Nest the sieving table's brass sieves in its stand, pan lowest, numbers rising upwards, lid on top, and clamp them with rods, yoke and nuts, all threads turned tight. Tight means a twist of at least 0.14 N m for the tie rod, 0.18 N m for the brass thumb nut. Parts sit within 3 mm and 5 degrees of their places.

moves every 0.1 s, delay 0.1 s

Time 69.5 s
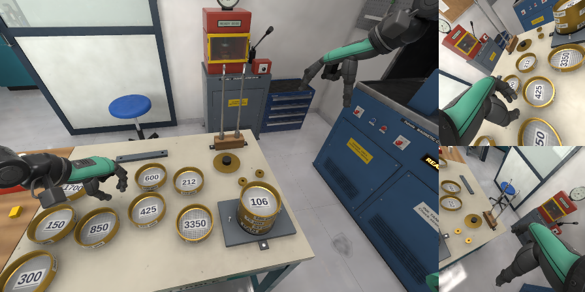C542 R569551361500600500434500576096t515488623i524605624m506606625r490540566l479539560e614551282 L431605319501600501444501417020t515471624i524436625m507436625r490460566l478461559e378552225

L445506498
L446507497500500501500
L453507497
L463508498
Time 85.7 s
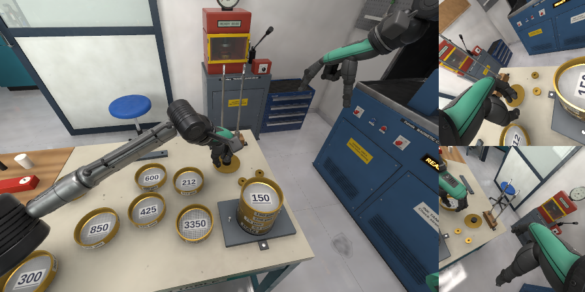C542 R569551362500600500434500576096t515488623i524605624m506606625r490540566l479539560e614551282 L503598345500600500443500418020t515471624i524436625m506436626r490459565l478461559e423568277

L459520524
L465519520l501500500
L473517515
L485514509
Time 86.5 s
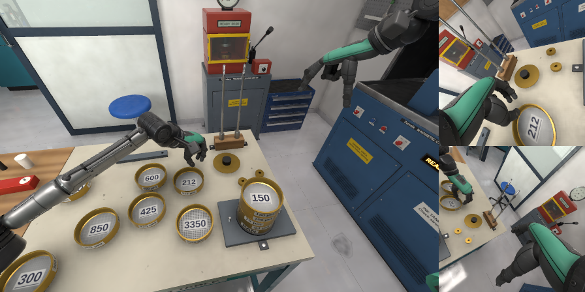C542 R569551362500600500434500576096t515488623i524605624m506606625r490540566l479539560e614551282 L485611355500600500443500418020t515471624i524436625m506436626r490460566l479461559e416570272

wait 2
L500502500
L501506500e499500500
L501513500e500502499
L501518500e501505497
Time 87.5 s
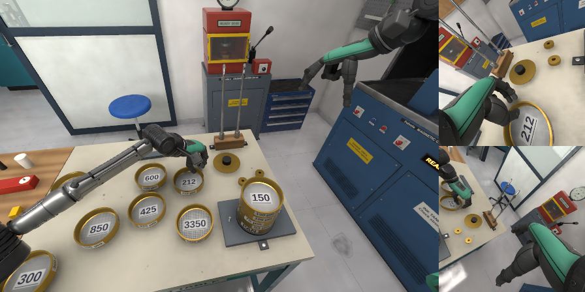C542 R569551361500600500434500576096t515488623i524605624m506606625r490540566l479539560e614551282 L485621355500600500443500418017t515469624i524437625m506438626r490460566l479461559e417573271

L500504500t500499500i500501500m500501500r500500501l500501500
L500501500t500496499i500503499m500503499r500500499l500500499
Lt501491498i499505499m500505499r500500497l500500498
Lt500499501i500503500m500503500r500500501l500500501
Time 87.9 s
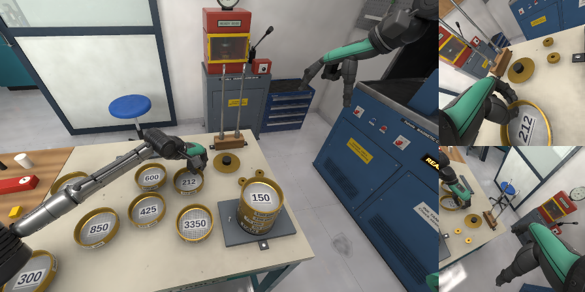C542 R569551361500600500434500576096t515488623i524605624m506606625r490540566l479539560e614551282 L485623355500600500443500418010t515465623i524440625m506440625r490460565l479461559e417573270

Lt500501502i500502501m500503501r500500502
Lt499501502i501502501m500503501r500500502
Lt500497500i500504500m500504500
Lt500495500i500505500m500505500
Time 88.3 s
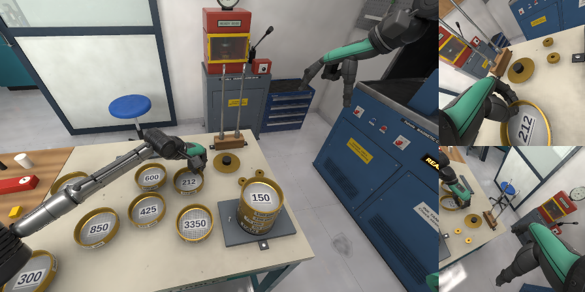C542 R569551361500600500434500576096t515488623i524605624m506606625r490540566l479539560e614551282 L485623355500600500443500418004t515463625i524444625m506445625r490460566l479461560e417573270

Lt500495500i500505500
Lt500498500i500501500m500501500
Lt501492496i499503498m500503497r500500498l500500498
Lt501485494i498505497m499506496r500500497l501500497
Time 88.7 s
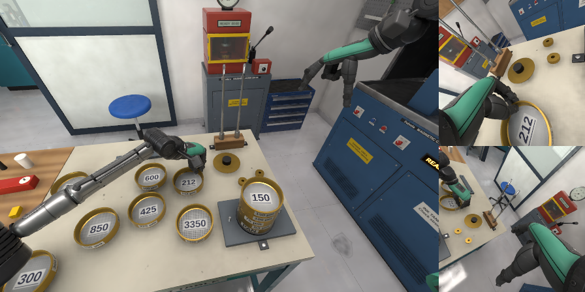C542 R569551361500600500434500576096t515488623i524605624m506606625r490540566l479539560e614551282 L485623355500600500443500418000t515461625i524447626m506447626r490460566l479461560e417573270

Lt502483493i498507497m499507496r500500497
Lt501485494r500500497l501499497
L500498500m500508496r500500497
L500494500i498508497r500500497l500500498
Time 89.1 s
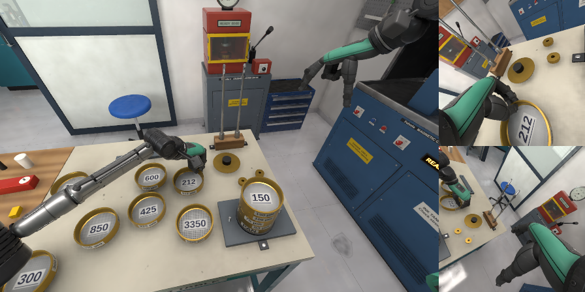C542 R569551361500600500434500576096t515488623i524605624m506606625r490540566l479539560e614551282 L485623355500600500443500418000t515459624i523447625m506447625r490460562l479460556e417573270

L500489500r500500497l500500498
L500479499
L501470498t502484494i499507497m498507497r500499497l500499498
L507461495
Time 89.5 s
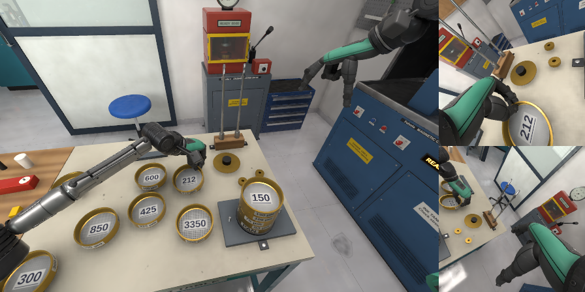C542 R569551361500600500434500576096t515488623i524605624m506606625r490540566l479539560e614551282 L485616355500600500443500418000t515460624i523448625m507448625r490460559l479460554e416572271

L514456491
L525458485i499506498r499499499l500499499
L533465481
L538469478e514490513
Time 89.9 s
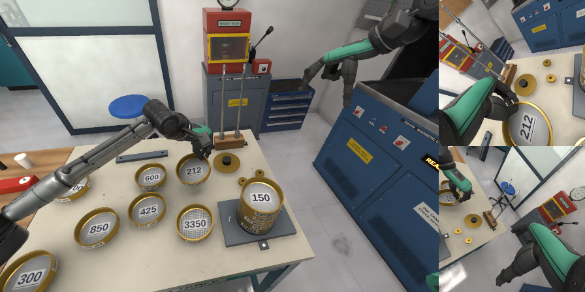C542 R569551361500600500434500576096t515488623i524605624m506606625r490540566l479539560e614551282 L495598349500600501443501417000t515460624i524448625m505448625r490459557l478459552e418567275

L539470477r500499499l500499499
L539471476
L539471476
L539472477
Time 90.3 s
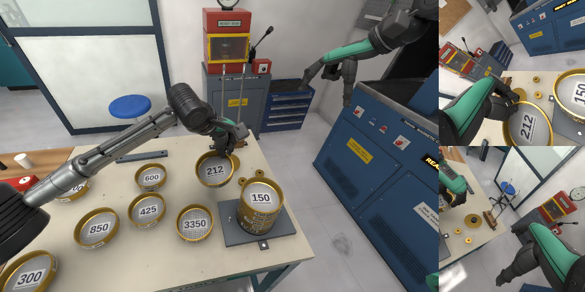C542 R569551361500600500434500576096t515488623i524605624m506606625r490540566l479539560e614551282 L509587341500600501444501417000t515460624i524448625m505448625r490458556l478458551e423564279

L540475476
L542483475
L542490475
L537496478
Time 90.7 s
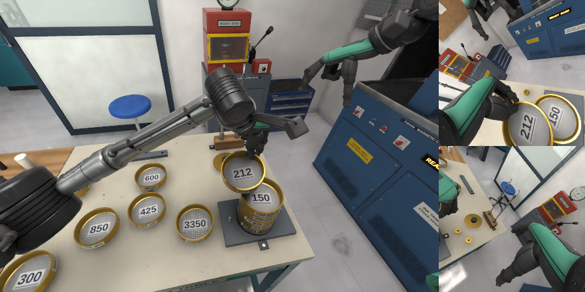C542 R569551361500600500434500576096t515488623i524605624m506606625r490540566l479539560e614551282 L529578330500600501444501417000t515460624i524448625m505448625r490458556l478458551e439560285

L530500482
L518505489
L507507496
L501505499
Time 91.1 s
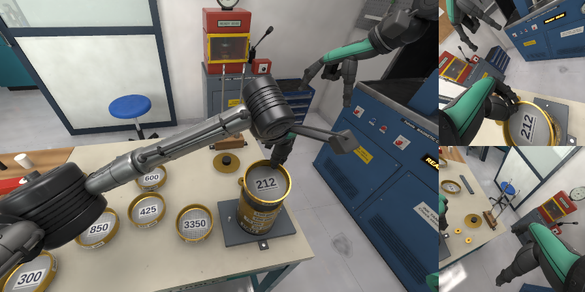C542 R569551361500600500434500576096t515488623i524605624m506606625r490540566l479539560e614551282 L537579325500600501444501417000t515460624i524448625m505448625r490458556l478458551e445560286

hold
hold
hold
hold
L500503500
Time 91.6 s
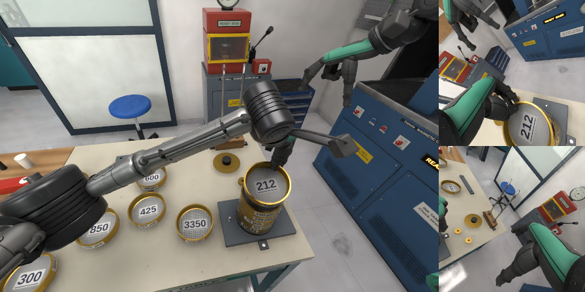C542 R569551361500600500434500576096t515488623i524605624m506606625r490540566l479539560e614551282 L538580325500600501444501417000t515460624i524448625m505448625r490458556l478458551e445561286

L499506500
L499508500t501483493i498507497m500506497r500499500
L499507499
L499508499
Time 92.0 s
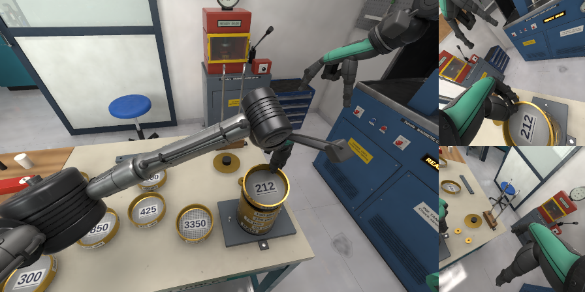C542 R569551361500600500434500576096t515488623i524605624m506606625r490540566l479539560e614551282 L537583325500600501444501417000t515460624i524448625m505448625r490457556l478458551e445562285

L499509500
L499510500e497501499
L499510499
L500510499
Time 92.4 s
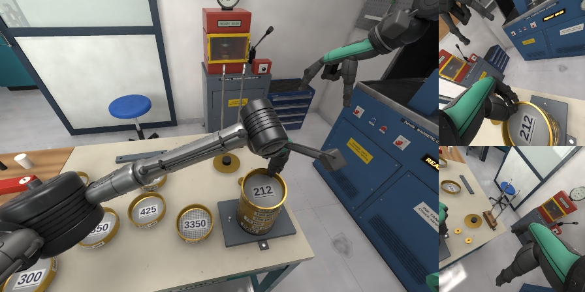C542 R569551361500600500434500576096t515488623i524605624m506606625r490540566l479539560e614551282 L537587325500600501444501417000t515460624i524448625m505448625r490457556l478458551e444563285

L500511499
L501509502
L502506503
L502503502
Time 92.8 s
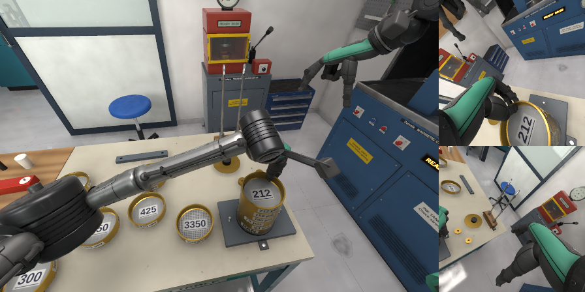C542 R569551362500600500434500576096t515488623i524605624m506606625r490540566l479539560e614551282 L537591325500600501444501417000t515460624i524448625m506448625r490457556l478458551e443565284

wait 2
Lt501488496i498505498m500505498
L500500500t500496499i499502499m500502499
Lt500501500i500499500m500499500
L500499500t500501500
L499495500t500501500i500498500m500498500
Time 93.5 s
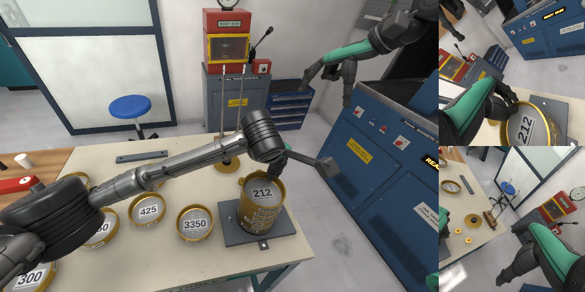C542 R569551362500600500434500576096t515488623i524605624m506606625r490540566l479539560e614551282 L538591326500600501444501417000t515462624i524447625m506447625r490457556l478458551e444565284

L498489500t500502500i500497500m500497500
L494481498t500505500i500494500m500493500r500501501l500501501
L487477496t500508500i500491500m500491500r500502504l501502504
L472484492l500501503
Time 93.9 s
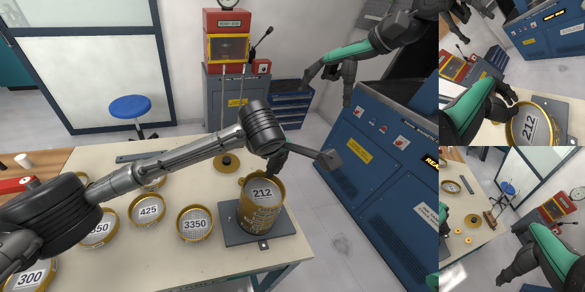C542 R569551361500600500434500576096t515488623i524605624m506606625r490540566l479539560e614551282 L536586325500600501444501417009t515465624i524442625m506441625r490458557l478458552e443564284

L458494489r500501506l501502505
L449500486r500501505l500500503
L445500485m501499500r500500504l500500503e449504482
L444502484r500500502l500500502
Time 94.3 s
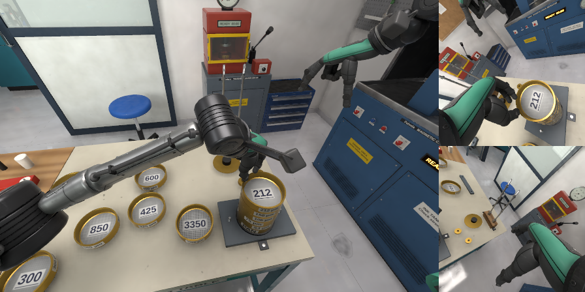C542 R569551361500600500434500576096t515488623i524605624m506606625r490540566l479539560e614551282 L518583320501600501444501417019t515470624i524436625m506436625r490460564l478460557e429565281

L444504484r500500502
L445506485
L445507485l501500501
L445510485
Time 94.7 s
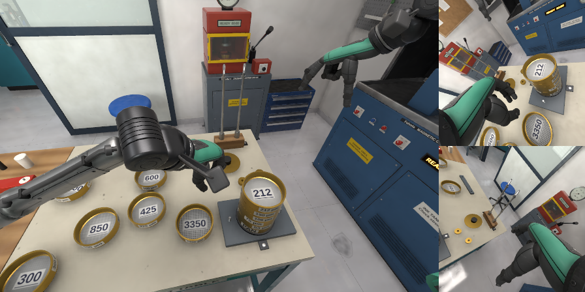C542 R569551361500600500434500576096t515488623i524605624m506606625r490540566l479539560e614551282 L495584313501600501444501417020t515470624i524436625m507436625r490460566l478460559e408566269

L445512485l500501501
L446513485e457482446
L447513485
L447514486
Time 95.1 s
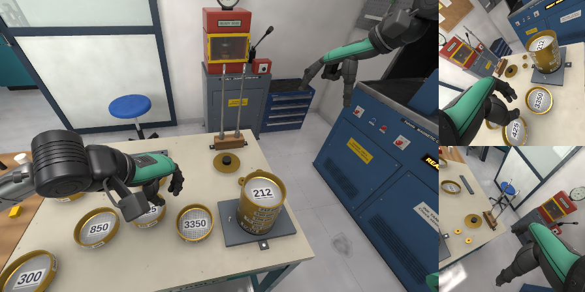C542 R569551361500600500434500576096t515488623i524605624m506606625r490540566l479539560e614551282 L472589307501600501444501417020t515470624i524436625m507436625r490460566l478461560e389562247

L446514486
L446514486
L446514486
L446514486500499501500
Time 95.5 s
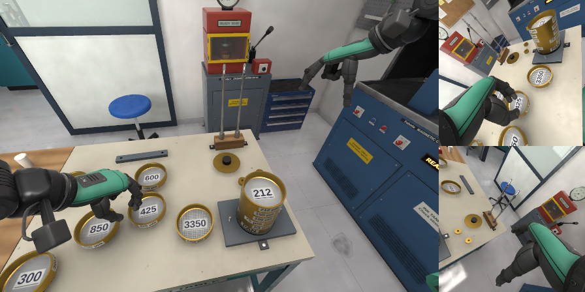C542 R569551361500600500434500576096t515488623i524605624m506606625r490540566l479539560e614551282 L450595300501600500443501418020t515470624i524436625m507436625r490460566l478461560e377547222

L446514486
L446514486
L446514486500500500500
L446514486
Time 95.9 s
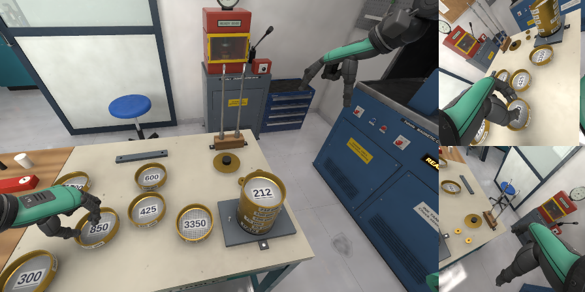C542 R569551361500600500434500576096t515488623i524605624m506606625r490540566l479539560e614551282 L424602293500600500444500417020t515470624i524436625m507435625r490460566l478461560e378523203

L448514487
L455513488
L465513490
L480513494
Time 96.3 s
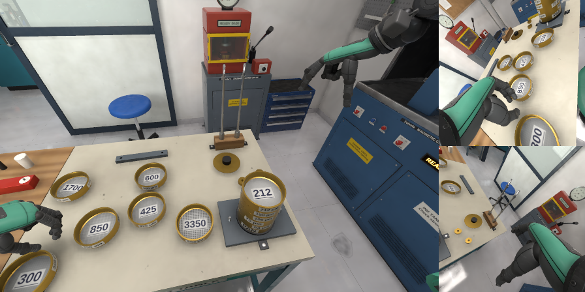C542 R569551361500600500434500576096t515488623i524605624m506606625r490540566l479539560e614551282 L405608288501600500444501417020t515470624i524436625m507435625r490460566l478461560e380518197

L492512498500500501500
L499507500
hold
hold
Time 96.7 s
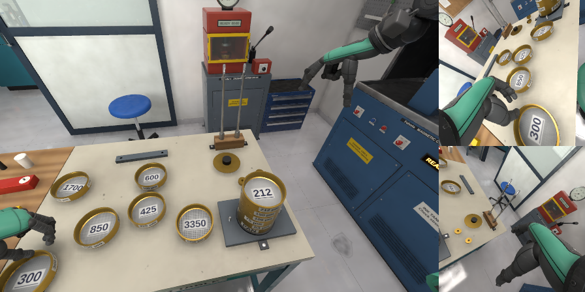C542 R569551361500600500434500576096t515488623i524605624m506606625r490540566l479539560e614551282 L403611287500600500444500417020t515470624i524436625m507435625r490460566l478461560e380519198

hold
hold
L501505498
L501511497
L502518496
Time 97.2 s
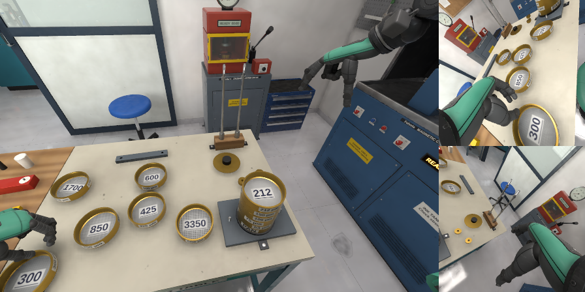C542 R569551361500600500434500576096t515488623i524605624m506606625r490540566l479539560e614551282 L403613287500600500444500417020t515470624i524436625m507435625r490460566l478461560e380520198

L502522496t500498500i500501500m500502500
L502520497i500499500m500501500
L501515499t501493498i499502499m499503499r500500499l501500499
L500508500t500498500i500503500m500503500r499500500l501500500
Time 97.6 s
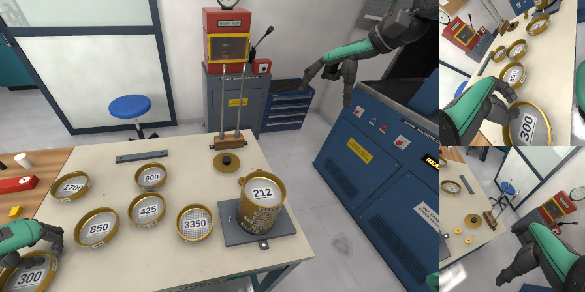C542 R569551361500600500434500576096t515488623i524605624m506606625r490540566l479539560e614551282 L404621285500600500444500417017t515469624i524436625m507437625r490460566l478461560e379523200

Lt500496499i500502500m500502499r500500499l500500499
Lt501491497i500504499m500504498r500500497l500500498
Lt500499501i500502501m500503501r500500501l500500501
Lt500501502i500502501r500500501l500500501
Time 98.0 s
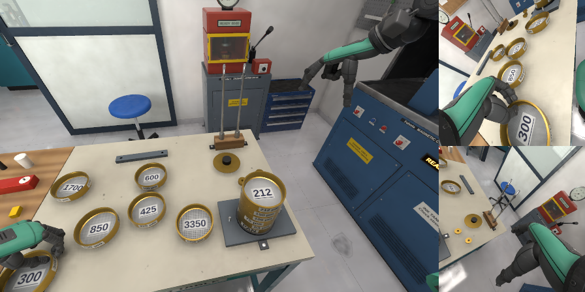C542 R569551361500600500434500576096t515488623i524605624m506606625r490540566l479539560e614551282 L404622286500600500444500417005t516461622i523440625m506441624r490460564l479461558e378524201

Lt499502502i500502501m500502502
Lt500497500i500505500m500505500
Lt500495500i500505500m500506500
Li500506500m500506500
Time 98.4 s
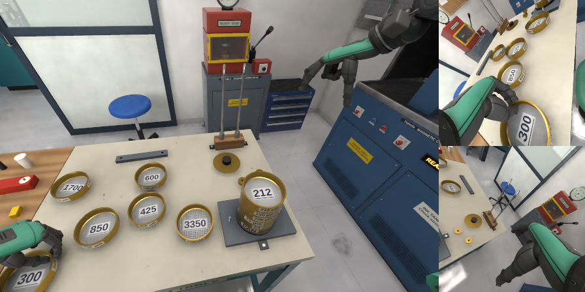C542 R569551361500600500434500576096t515488623i524605624m506606625r490540566l479539560e614551282 L404622286500600500444500417001t515461624i524445626m506446626r490460566l478461559e378524201

Li500505499m500500499
Lt500494498i499503499m500503498
Lt501487494i499504497m499506496r500500497l501499498
Lt502483493i498506497m499508496
Li498507497r500500497l501499497
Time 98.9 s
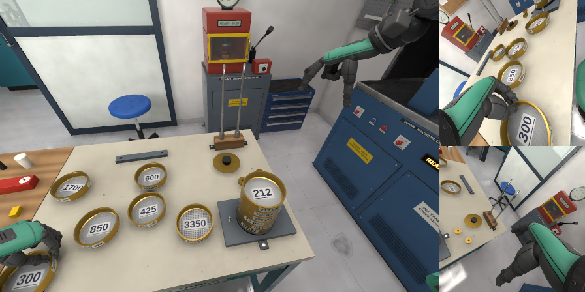C542 R569551361500600500434500576096t515488623i524605624m506606625r490540566l479539560e614551282 L404622286500600500444500417000t515460624i524447625m506447625r490460565l478461559e378524201

L501499500r500500497
L501494500r500500497l500500498
L500488500r500500497l500500498
L500478500
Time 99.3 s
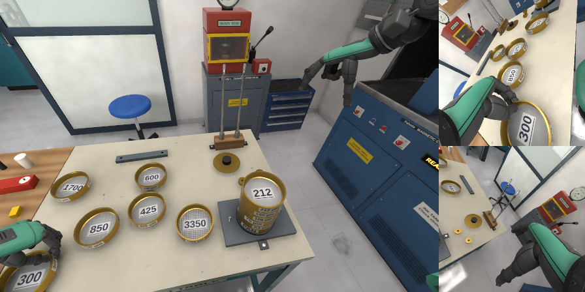C542 R569551361500600500434500576096t515488623i524605624m506606625r490540566l479539560e614551282 L404621286500600500444500417000t515459624i523447625m506447625r490460561l479460555e379523200

L502469500r500499497l500499498
L512462502
L525460506l500499498
L539469510e500498502
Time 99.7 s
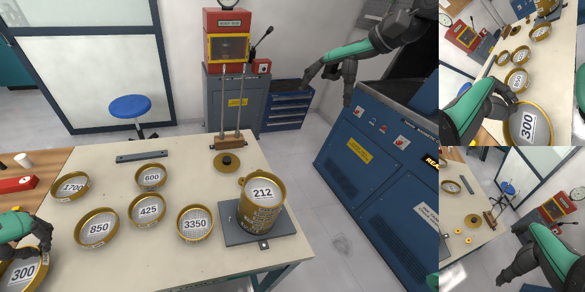C542 R569551361500600500434500576096t515488623i524605624m506606625r490540566l479539560e614551282 L406610286500600501444500417000t515459624i523447625m506448625r490459558l478459553e381518197

L547480513500500499500r500499499l500499498
L551486515
L552488514499500499500
L553487514t501484494r499499499
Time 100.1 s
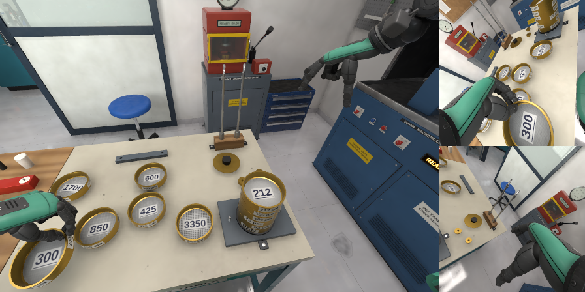C542 R569551361500600500434500576096t515488623i524605624m506606625r490540566l479539560e614551282 L424600292500600501444500417000t515459624i523447625m506448625r490458557l478458551e379520201

L552486514
L551486515
L551487515
L552487515e513555554
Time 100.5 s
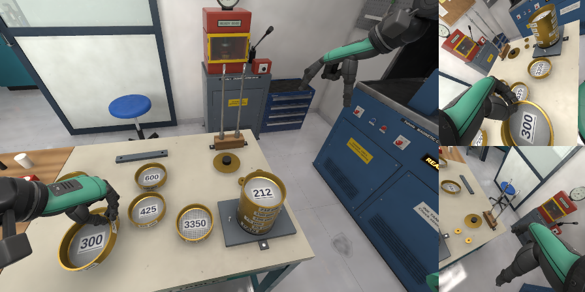C542 R569551361500600500434500576096t515488623i524605624m506606625r490540566l479539560e614551282 L446594298500600500444500417000t515459624i523447625m506448625r490458556l478458551e376540215

L552487514e522547559
L552486514500501500500
L553487513
L553486514
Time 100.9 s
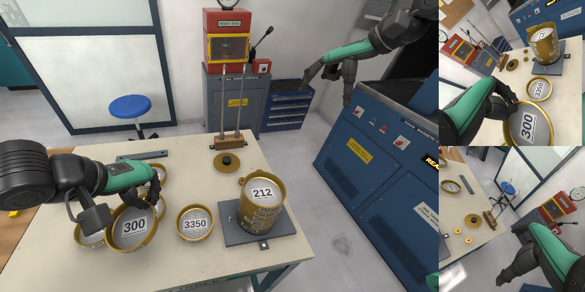C542 R569551361500600500434500576096t515488623i524605624m506606625r490540566l479539560e614551282 L468589305500600500444500417000t515460624i523447625m506448625r490458556l478458551e385561239

L552486514
L552486514
L552487513
L552487514
